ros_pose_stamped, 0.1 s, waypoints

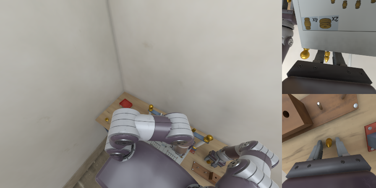R 396 -363 14, -14 3 -99, 21 98 0, 44. L 390 -117 258, 75 -25 -61, 33 94 1, 28. Base. Camera 7 42 972, 55 36 -76, 55 -84 0
right_pose: {position: {x: 0.3961, y: -0.3634, z: 0.0140}, orientation: {x: -0.106, y: -0.992, z: -0.010, w: 0.073}}
right_gripper: {position: 0.0437}
left_pose: {position: {x: 0.3902, y: -0.1168, z: 0.2579}, orientation: {x: 0.151, y: 0.884, z: -0.069, w: 0.436}}
left_gripper: {position: 0.0281}
base: {forward: 0.0000, left: 0.0000, turn_left: 0.000}

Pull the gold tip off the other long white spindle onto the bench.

right_pose: {position: {x: 0.3963, y: -0.3645, z: 0.0559}, orientation: {x: -0.107, y: -0.992, z: -0.008, w: 0.073}}
right_gripper: {position: 0.0445}
left_pose: {position: {x: 0.3904, y: -0.1178, z: 0.2572}, orientation: {x: 0.151, y: 0.884, z: -0.071, w: 0.437}}
base: {forward: 0.0008, left: 0.0004, turn_left: 0.001}
